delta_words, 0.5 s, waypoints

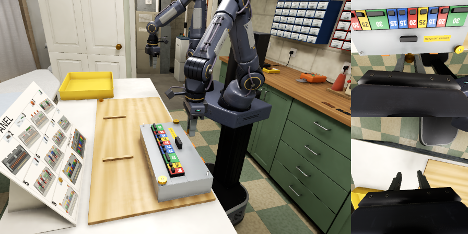R -124 347 1382, 0 100 1, 53 0 -85, 42. L 78 396 678, 0 100 1, -17 -1 99, 25. Base. Camera 532, 3 45 89, 100 -6 0

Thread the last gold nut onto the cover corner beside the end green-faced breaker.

R right 0 L right 40 down 5 near 130 ccw 45 close 25 B500500500
